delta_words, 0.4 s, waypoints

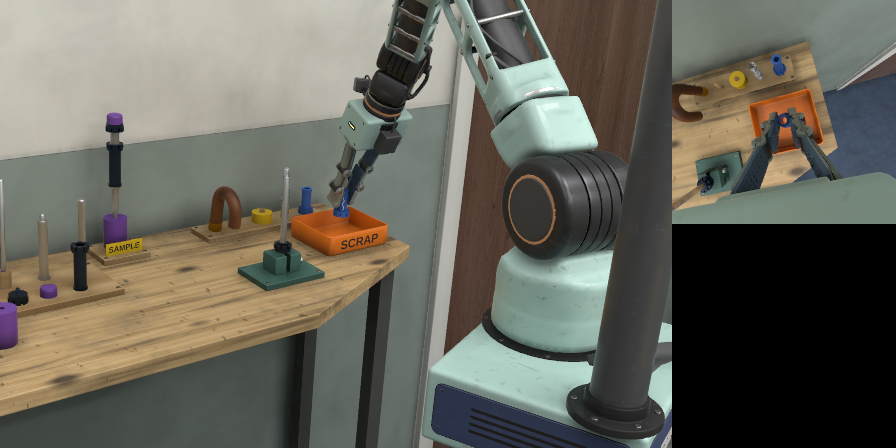R 50 539 1630, -26 91 33, 79 0 62, 17. Camera 624, 2 34 94, 100 -7 0

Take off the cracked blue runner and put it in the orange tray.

R down 23 close 7
